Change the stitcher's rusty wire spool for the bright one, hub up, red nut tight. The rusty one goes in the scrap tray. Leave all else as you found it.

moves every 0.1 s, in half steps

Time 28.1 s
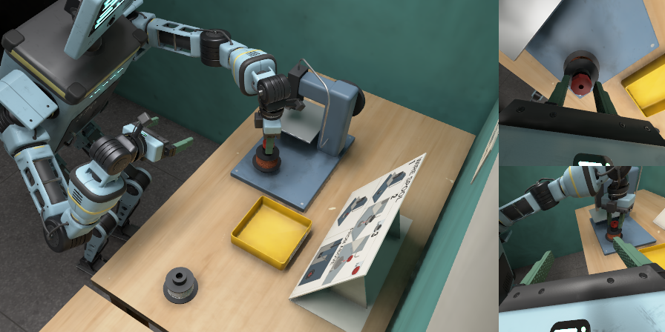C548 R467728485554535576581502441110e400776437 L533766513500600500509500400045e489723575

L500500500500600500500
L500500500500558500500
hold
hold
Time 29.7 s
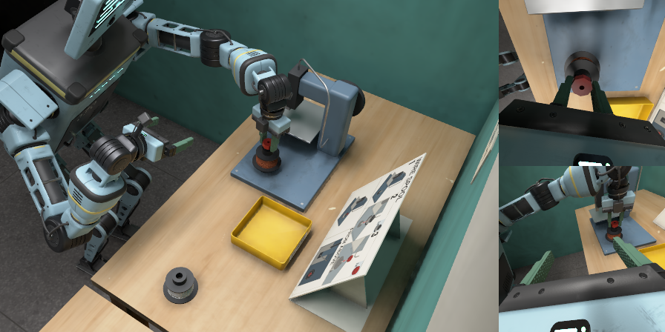C548 R467728485554535576581502441110e400776437 L534766513500600500576500435035e489723575

L498498499501386498500
L499498497501384498500
L499498497499384497500
L498498499499386497500
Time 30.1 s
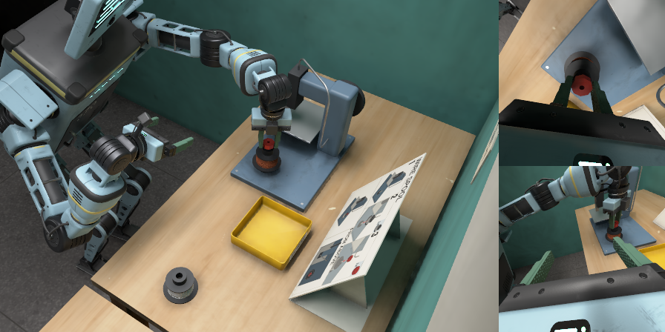C548 R467728485554535576581502441110e400776437 L534766513500600500599500515035e489723574

L498498499501386498500
L498498499501386498500
L498498499501386498500
L498498499501386498500
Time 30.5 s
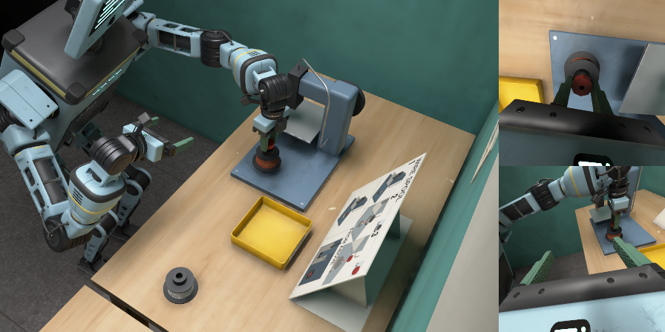C548 R467728485554535576581502441110e400776437 L534766513499600499563501578035e489724575

L498498499502384497500
L498498499504386498500
L498498499503386499500
L498498499503386499500
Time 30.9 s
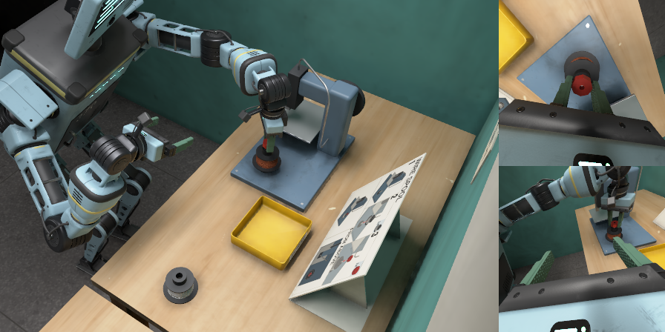C548 R467728485554535576581502441110e400776437 L534766513500600499472501596035e490724575

L498498499503386499500e496508495
L497498498501384498500
L498498496500386500500
L498498496500386500500
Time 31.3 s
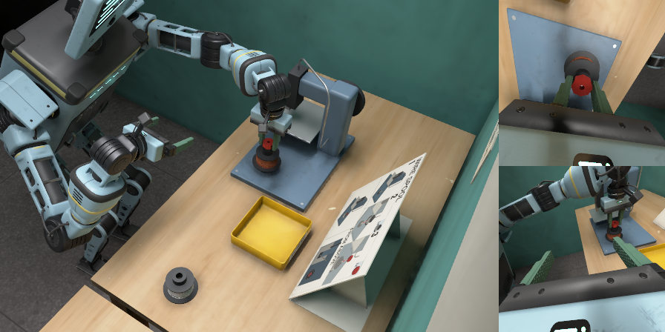C548 R467728485554535576581502441110e400776437 L534766513500600500409500541035e490725575

L498498496500386500500
L499498497500386500500
L499498497500412500500
L499498497500456500500
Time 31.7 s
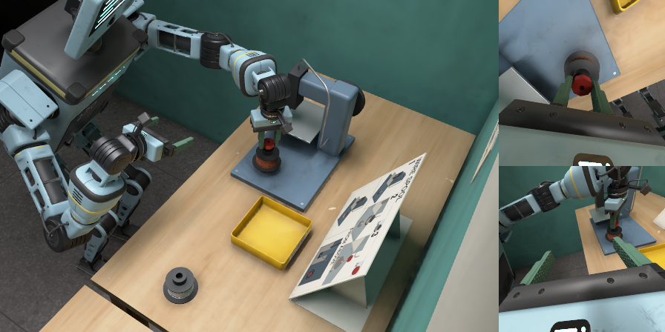C548 R467728485554535576581502441110e400776437 L534766513500600500404500472035e489726574

hold
hold
L500500500500500500500
hold
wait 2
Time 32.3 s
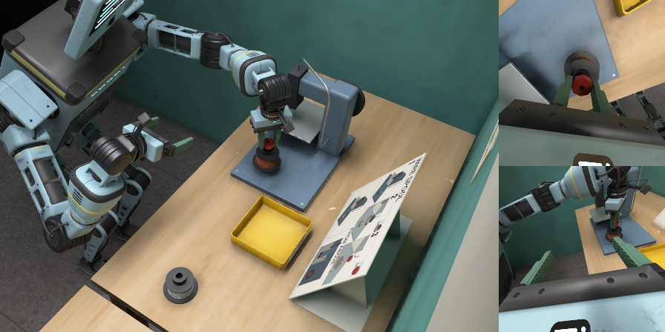C548 R467728485554535576581502441110e400776437 L534766513500600500405500470035e490726575

L500500500500500500510
hold
L500500500
hold
L500500500500504500500
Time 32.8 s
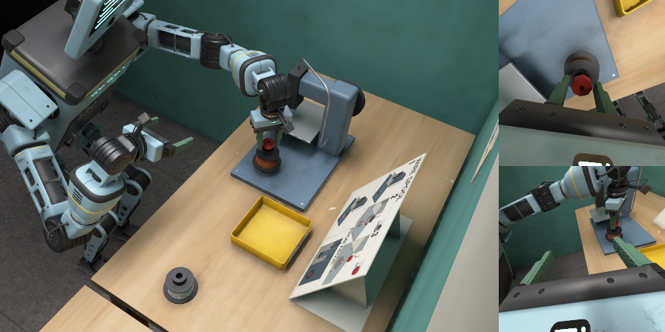C548 R467728485554535576581502441110e400776437 L534766513500600500405500470045e490726575

L500500500500538500500
L499500497500582500500
L499498497500606500500
L498498499500612500500
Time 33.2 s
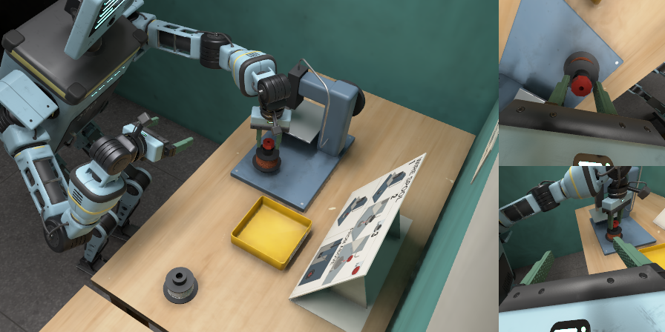C548 R467728485554535576581502441110e400776437 L534766513500600500402500519045e489725574

L500500500500614500500
L502500501500614500500
L500500500500614500500
L500500500500614500500
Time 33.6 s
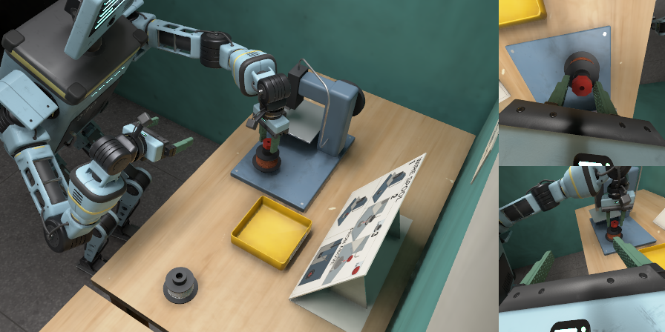C548 R467728485554535576581502441110e400776437 L534766513500600500450500587045e490725575

L500500500500614500500
L500500500502614501500
L500500500502614501500
L500500500499614502500
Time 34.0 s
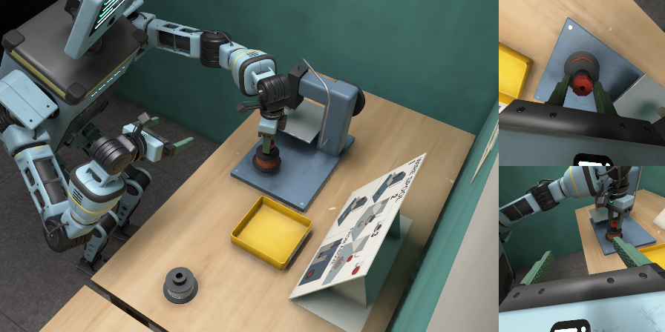C548 R467728485554535576581502441110e400776437 L534766513500600500532499595045e489724574

L500500500499614502500
L500500500500616500500
L500500500500616500500
L500500500500614500500
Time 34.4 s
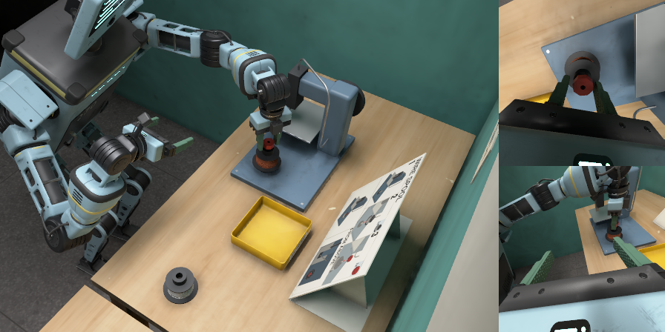C548 R467728485554535576581502441110e400776437 L534766513500600500593500537045e489724575

L500500500499614502500
L500500500501614503500
L500500500502614501500
L500500500500614500500
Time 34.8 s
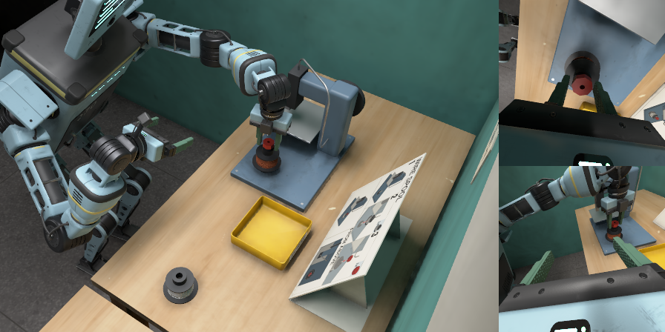C548 R467728485554535576581502441110e400776437 L534766513500600500589500454045e489723574

L500500500499614502500
L500500500499614502500
L500500500500614500500
L500500500500614500500
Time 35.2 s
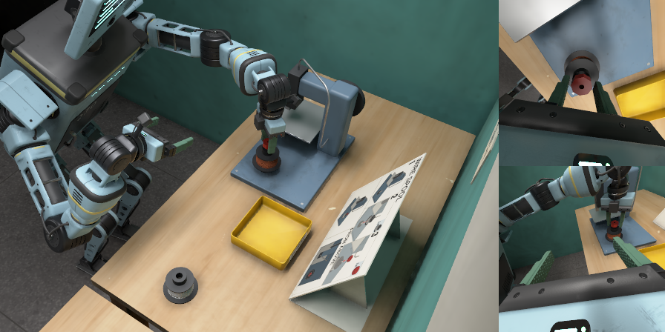C548 R467728485554535576581502441110e400776437 L534766513500600500524500403045e489723575

L500500500500614500500
L500500500500588500500
L500500500500544500500
hold
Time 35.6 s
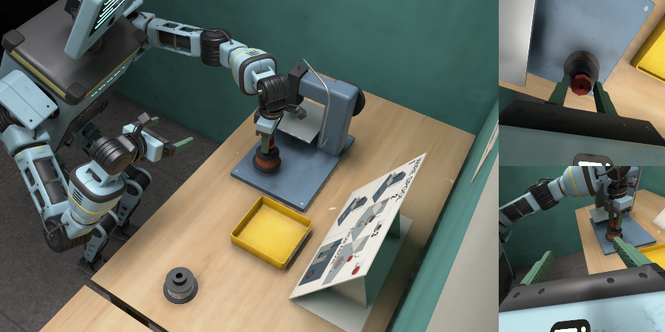C548 R467728485554535576581502441110e400776437 L534766513501600500463500407045e490723575

hold
L500500500500500500460
L500500500500500500460
L500500500500500500462
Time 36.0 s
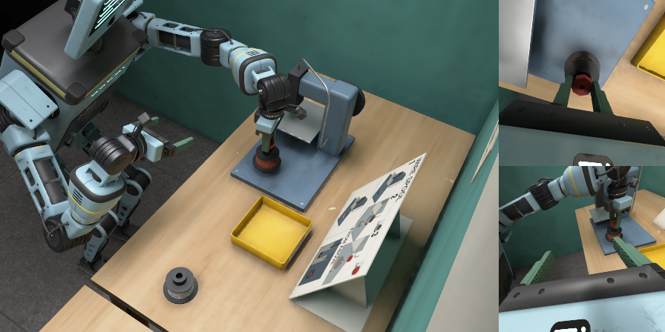C548 R467728485554535576581502441110e400776437 L534766513501600500463500407034e490723575

hold
L499500497499492502500
L499498497500452500500
L499498497500410500500
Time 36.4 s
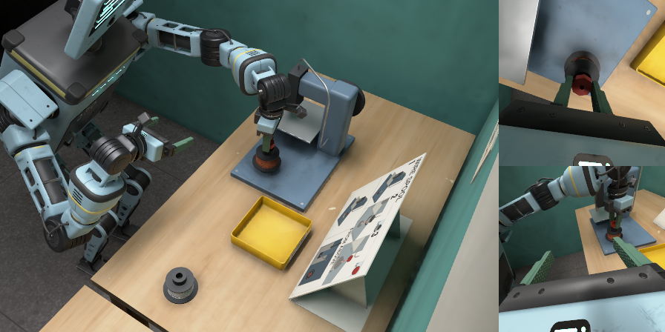C548 R467728485554535576581502441110e400776437 L534766513500600500477500403034e489723575

L499498497500388500500
L499498497500384500500
L499498497500384500500
L499498497501384498500
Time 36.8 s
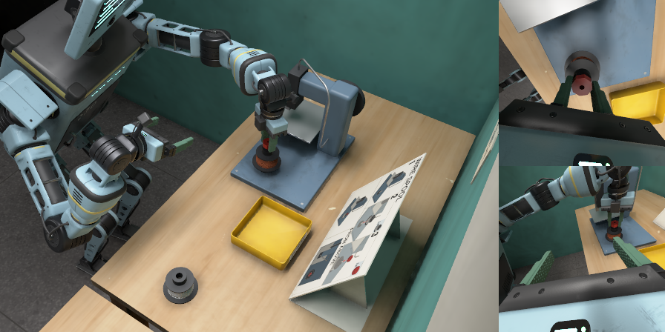C548 R467728485554535576581502441110e400776437 L534766513500600500547500412034e489723575

L498498499501384498500
L498496499501384498500
L498496499501384498500
L498496499501386498500
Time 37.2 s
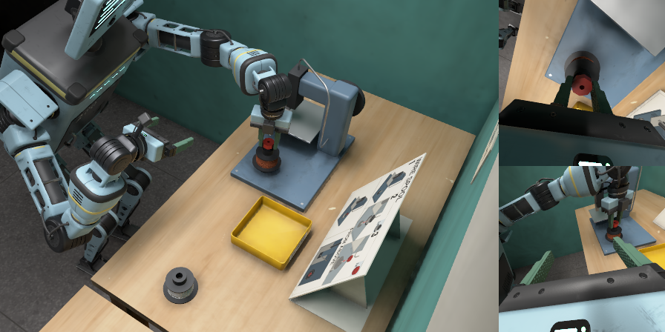C548 R467728485554535576581502441110e400776437 L534766513500600499599500489034e489723575

L498496499501386498500
L498496499501386498500
L498496499501386498500
L498494499503384499500
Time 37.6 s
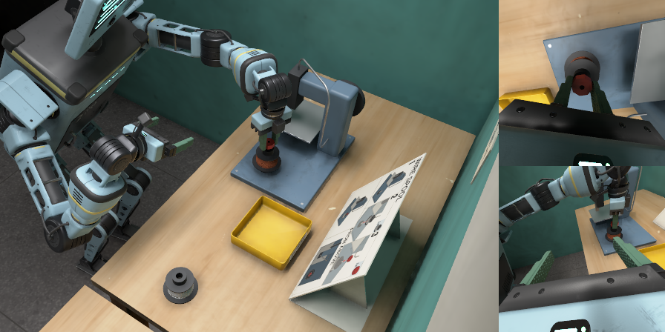C548 R467728485554535576581502441110e400776437 L534766513500600499574501567034e490724575

L498494499503384499500
L498494499503384499500
L497494498503386499500
L497494498503386499500
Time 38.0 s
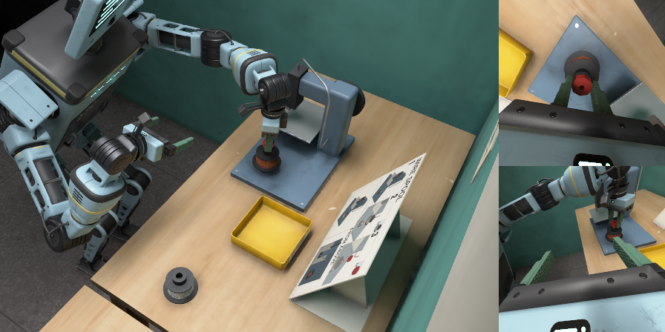C548 R467728485554535576581502441110e400776437 L534766513500600499497501600034e490724575

L497494498503386499500
L497492498503386499500
L498498499501392498500e499506497
L498500499500432500500
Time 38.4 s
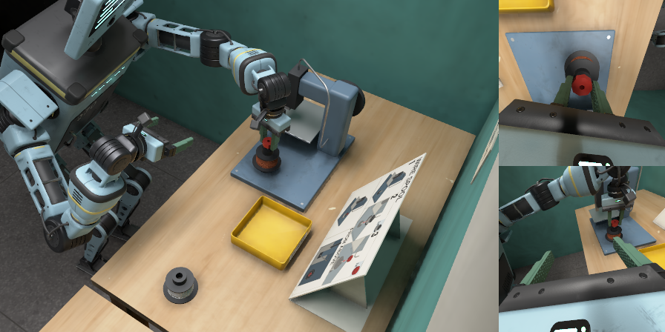C548 R467728485554535576581502441110e400776437 L534765513501600500424501565034e489724575

L497500498499476502500
hold
hold
R514508511499510502460 L498490499
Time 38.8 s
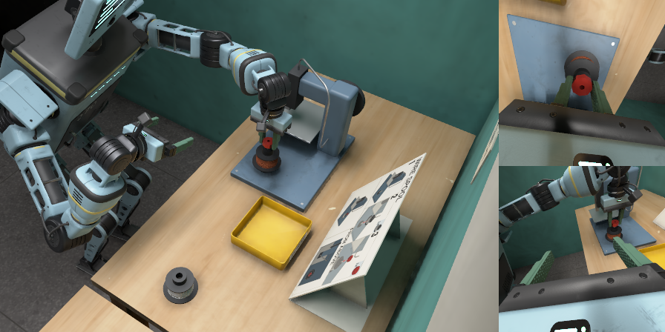C548 R467728485554535576581502441110e400776437 L534765513500600500417500556034e489724574

R532520524495520504500 L498478499
R555532540494522506500 L498454499
R572538550496522507500 L502434501499500497500
R581540551496524507500 L512428507495502490500
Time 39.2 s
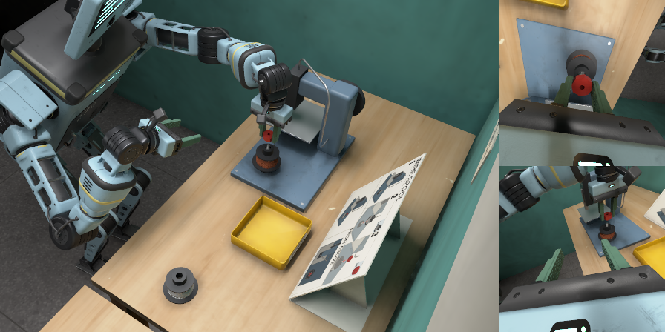C548 R476733491563539567572503431071e404776440 L534758513500600500417501556034e488719573

R586540547494524506500 L521432512490502482500
R591540543494524506500e548502545 L526442518485502475500
R592540537494524506500e547502549 L527454516481504470500
R593546532494526506500 L531460519479504469500
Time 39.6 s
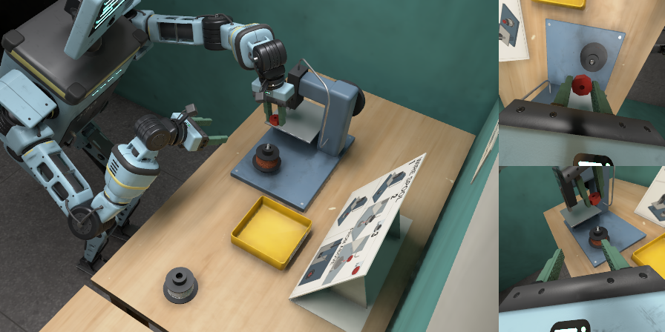C548 R497743502572546552557503418070e414777450 L539743516519598489420521557034e492715585

R591550527494528506500 L531460519481502470500
R587556526493530508500 L531460519482502468500
R580560527493532508500 L531462519482504468500
R564552522494528506500 L529466518479504469500
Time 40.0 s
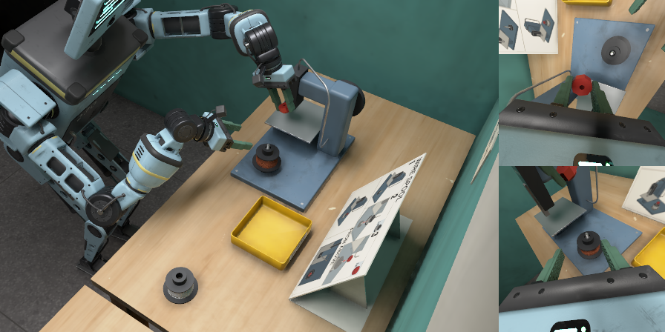C548 R516755508579552533538501408070e422776460 L545734520541588475430547554034e496715599

R543538514495522504500 L527470516479504469500
R522520506498514503500 L523474512482504468500
L518476509482502468500
L511482504483502474500
